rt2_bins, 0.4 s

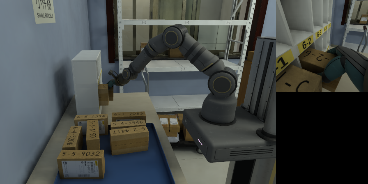R 548 -381 136, 70 1 -71, 0 -100 -1, 43, tips 13 12 105, 17 68 105, 4 68 105. Base. Camera 482 713 527, -11 -93 -34, -99 11 1

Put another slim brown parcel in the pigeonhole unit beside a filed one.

0 134 128 127 128 128 128 164 128 128 128 128 128 128 128 128 128 128 128 128
